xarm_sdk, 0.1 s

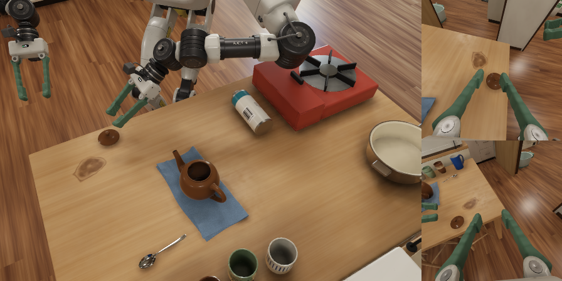R 632 -168 872, 72 39 -58, 47 -88 0, 50. L 606 76 824, 59 -53 -60, -66 -75 1, 40. Camera 1180 557 1559, -60 -19 -78, -30 95 0
right.set_servo_cartesian([632.2, -167.9, 872.3, -179.7, -54.9, 27.9])
right.set_gripper_position(340)
left.set_servo_cartesian([606.4, 76.4, 824.1, 179.1, -52.8, -40.9])
left.set_gripper_position(276)

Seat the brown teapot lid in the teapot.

right.set_servo_cartesian([632.3, -168.0, 872.3, -179.7, -54.9, 27.9])
left.set_servo_cartesian([601.5, 54.4, 816.0, 179.8, -53.1, -46.5])
